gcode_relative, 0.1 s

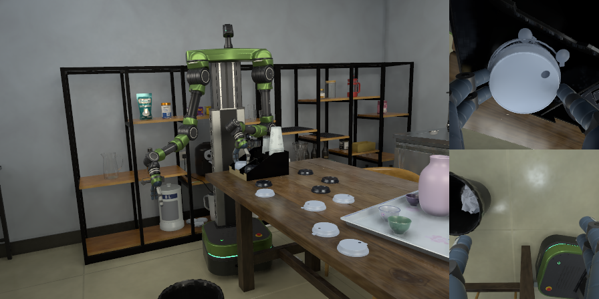R 464 -544 693, 0 0 -100, -97 -26 0, 126, tips 0 -74 145, 12 73 147, -12 73 147. L 304 -9 837, 0 0 -100, 87 50 0, 77, tips 0 48 146, 12 -47 146, -12 -46 146. Base. Camera 2313 -525 1276, -97 20 -17, 21 98 -5

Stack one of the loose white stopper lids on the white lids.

T2 G91 G1 X0.0 Y0.0 Z0.0 A0.0 B0.0 C0.0 S62.7
